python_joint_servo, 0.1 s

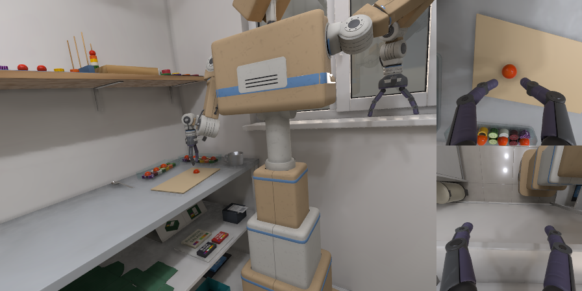R joints -32 128 14 138 -51 5 66, 248 -383 262, 0 0 -100, 0 100 0, 126, tips 0 -74 146, 0 74 147. L joints -27 -3 52 119 66 -112 -91, 6 498 74, 0 0 -100, -92 -39 0, 39, tips 0 28 146, 0 -28 147. Torso joints 692. Base. Camera -914 -373 381, 78 59 -18, 58 -81 -12
right.servo_j([-0.554, 2.240, 0.248, 2.414, -0.893, 0.093, 1.149])
right.gripper.move(0.126)
right.move_thumb(0.000, -0.074, 0.146)
right.move_index(0.000, 0.074, 0.147)
left.servo_j([-0.480, -0.052, 0.914, 2.079, 1.149, -1.954, -1.581])
left.gripper.move(0.039)
left.move_thumb(0.000, 0.028, 0.146)
left.move_index(0.000, -0.028, 0.147)
torso.move(0.692)
base.move(0.000, 0.000, 0.000)

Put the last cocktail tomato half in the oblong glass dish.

left.servo_j([-0.469, -0.054, 0.919, 2.066, 1.153, -1.944, -1.595])
left.gripper.move(0.041)
left.move_thumb(0.000, 0.030, 0.146)
left.move_index(0.000, -0.029, 0.147)
